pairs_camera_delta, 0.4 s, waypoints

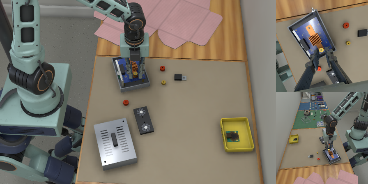R -9 -70 1397, 1 57 82, 100 -4 1, 21. Base. Camera 1176, -1 -57 -82

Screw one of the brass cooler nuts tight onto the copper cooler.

position x=+6 y=-2 z=+1 rotation rx=-0.5 ry=-29.1 rz=-42.3 | base forward=+0 left=+0 turn_left=+0.0
